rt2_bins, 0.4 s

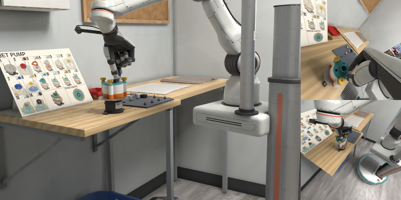R 402 404 1008, -1 -8 -100, 50 -86 7, 0, tips 20 52 176, 23 84 177, 8 63 97, -14 58 86, -30 56 78. Base. Camera -777 1357 1174, 71 -68 -18, -70 -72 -2

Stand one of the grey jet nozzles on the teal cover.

0 128 128 125 127 129 128 255 128 128 128 128 128 128 128 128 128 128 128 128 128 128 128 128 128 128
